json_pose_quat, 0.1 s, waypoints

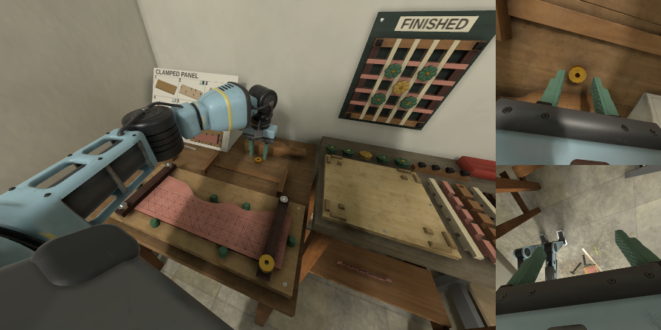R 379 -399 955, 0 0 -100, 1 -100 0, 110. L 678 246 840, -1 1 -100, -14 99 1, 42. Base. Head 29 41. Camera 216 40 1228, 66 36 -66, 48 -88 0
{"right": {"position": [0.379, -0.399, 0.955], "rotation": [0.002, -1.000, -0.006, -0.001], "gripper": 0.110}, "left": {"position": [0.678, 0.246, 0.840], "rotation": [0.006, 0.068, -0.998, -0.004], "gripper": 0.042}, "base": [0.000, 0.000, 0.000], "head": [0.498, 0.720]}

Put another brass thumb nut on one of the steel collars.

{"right": {"position": [0.378, -0.400, 0.954]}, "left": {"position": [0.677, 0.245, 0.841], "rotation": [0.003, 0.067, -0.998, -0.001]}}
